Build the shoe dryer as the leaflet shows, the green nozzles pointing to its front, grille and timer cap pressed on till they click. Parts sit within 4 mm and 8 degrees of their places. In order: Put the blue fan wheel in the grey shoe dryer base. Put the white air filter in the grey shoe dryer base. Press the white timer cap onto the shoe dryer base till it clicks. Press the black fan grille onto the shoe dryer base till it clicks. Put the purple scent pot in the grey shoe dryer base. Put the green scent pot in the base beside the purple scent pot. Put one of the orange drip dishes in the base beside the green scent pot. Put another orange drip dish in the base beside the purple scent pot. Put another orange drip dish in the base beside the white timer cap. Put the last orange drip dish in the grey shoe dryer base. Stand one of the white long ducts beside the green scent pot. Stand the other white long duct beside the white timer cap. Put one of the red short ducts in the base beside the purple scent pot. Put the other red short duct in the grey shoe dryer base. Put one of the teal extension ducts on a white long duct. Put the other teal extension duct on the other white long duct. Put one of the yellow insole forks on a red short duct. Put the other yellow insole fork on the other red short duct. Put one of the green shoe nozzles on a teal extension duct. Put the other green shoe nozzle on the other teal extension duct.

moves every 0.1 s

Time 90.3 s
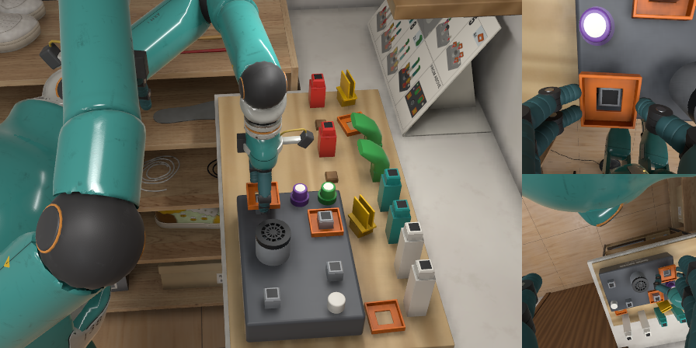C544 R457655426501600501514499599126t500425646i512574647m488574647e463623357 L502727470499600501507501400051t500534645i512467646m488467646e479673540

L500504500
L500504500
L500505500
L500506500
L500507500
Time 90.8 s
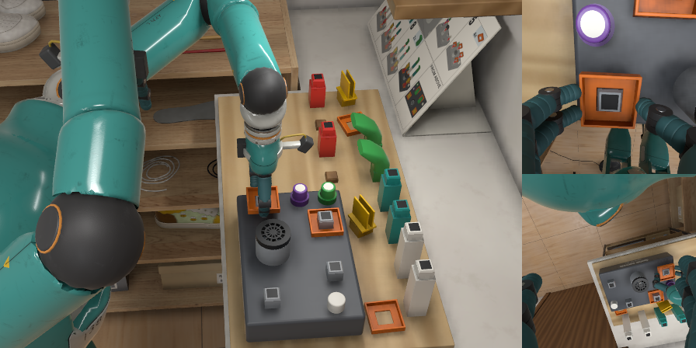C544 R457655426501600501514499599126t500425646i512574647m488574647e463623357 L502730470499600501507501400051t500534645i512467646m488467646e479674540

L500507500
L500507500
L500506500
L500506500
hold
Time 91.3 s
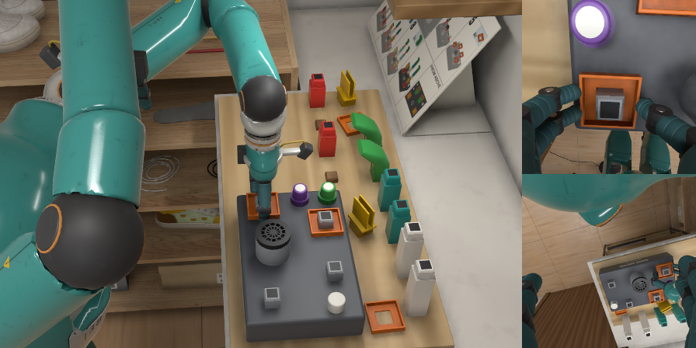C544 R457655426501600501514499599126t500425646i512574647m488574647e463623357 L502734470499600501507501400051t500534645i512467646m488467646e479676540

hold
L500500500
hold
Lt500487497i500510498m500510498
Lt500496500i500504500m500503500
Lt500501500i500499500m500499500
Lt500502500i500498500m500498500
Lt500503500i500497500m500497500
Lt500504500i500496500m500496500
Lt500505500i500495500m500495500
Lt500503500
